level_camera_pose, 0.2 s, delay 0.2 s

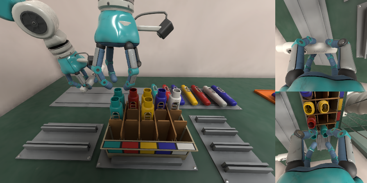R -41 108 204, -4 99 -12, -77 -10 -63, 40, tips 0 -27 123, 27 0 123, 0 26 123, -27 0 123. L -196 191 345, 17 95 26, 44 16 -88, 37, tips 0 24 122, 26 0 122, 0 -26 122, -23 0 122. Base. Head 0 34. Camera 303, 0 56 83, 100 0 0
R490527301496599488423490437040t500500500i500500500m500500500r500500500 L451548336517595526544516412037t500500500i500500500m500500500r500500500 B500500500 E500500

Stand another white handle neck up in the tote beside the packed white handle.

R504514320477586455412462473040m500501500 L472537331535585539525532408022t500486493i478501490m499521491r522501489
